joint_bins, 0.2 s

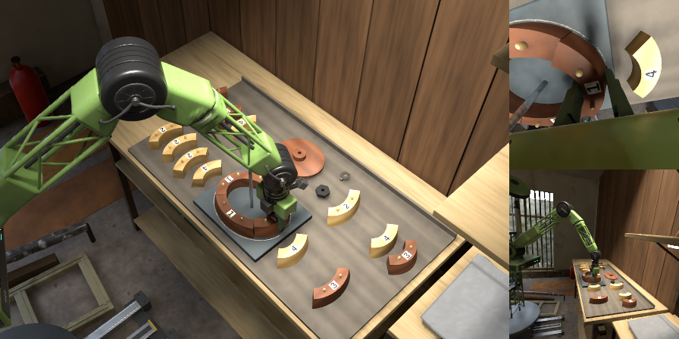R joints 4 50 97 -1 33 -27, 907 -64 59, 0 -1 -100, 39 -92 1, 36. Torso joints 706. Base. Camera 574 -903 1372, 20 61 -77, 94 -33 -2

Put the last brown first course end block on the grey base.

128 129 128 129 127 128 49 128 128 128 128
